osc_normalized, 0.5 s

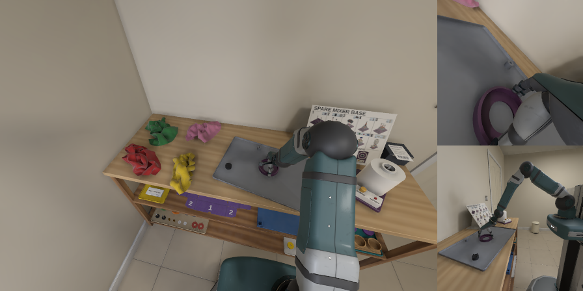R 647 35 22, 2 0 -100, 100 3 2, 96, tips 15 -13 122, 21 106 124, 4 104 125. Base. Camera 19 190 780, 69 15 -71, 21 -98 0

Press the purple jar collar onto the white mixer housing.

[-0.006, -0.100, 0.087, 0.000, 0.011, -0.040, -0.84, 0.000, 0.000, 0.000, 0.000, 0.000, 0.000, 0.000, 0.000, 0.000, 0.000, 0.000, 0.000]
